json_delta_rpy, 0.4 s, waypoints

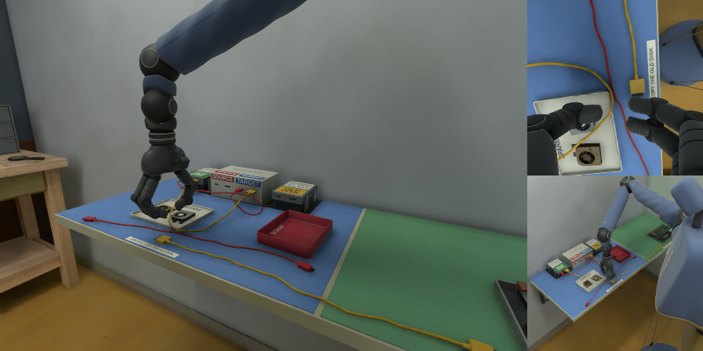R 550 -248 60, 2 -2 -100, -76 65 -3, 32, tips 0 -28 159, 15 26 160, -15 26 160. Base. Camera -88 -477 332, 97 -2 -26, -1 -100 2

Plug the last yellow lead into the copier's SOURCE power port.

{"arm": {"position": {"x": -52.2, "y": -13.4, "z": -18.0}, "rotation": {"roll": 0.9, "pitch": 1.3, "yaw": 13.8}, "thumb": {"thumb_x": 0.0, "thumb_y": -0.1, "thumb_z": 0.0}, "index": {"index_x": 0.0, "index_y": 0.1, "index_z": -0.1}, "middle": {"middle_x": 0.0, "middle_y": -0.5, "middle_z": -0.1}}, "base": {"forward": -0.1, "left": 0.0, "turn_left": 0.0}}
